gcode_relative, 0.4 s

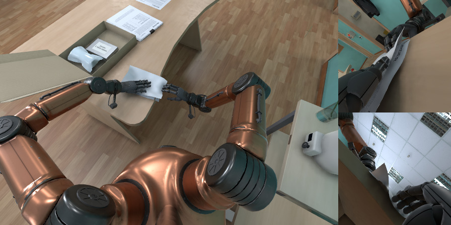R 476 -120 706, 46 82 -34, 16 29 94, 67, tips 12 0 104, 18 80 105, 3 78 105, -10 79 102. L 505 30 723, 6 -19 -98, -25 95 -20, 25, tips 46 -87 62, 22 -120 83, 4 -129 85, -15 -121 84. Camera 39 -16 1401, 43 -12 -90, -26 -97 0

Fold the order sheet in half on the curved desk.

T1 G91 G1 X4.3 Y5.6 Z0.8 A0.0 B0.0 C0.0 S66.0
T1 M100 (index) -1.0 -0.4 -0.1
T2 G91 G1 X0.0 Y0.1 Z0.0 A0.0 B0.0 C0.0 S10.0
T2 M100 (index) 0.3 -0.3 -1.0
T2 M100 (middle) -1.0 0.0 0.1
T2 M100 (ring) 0.0 -2.2 -4.2
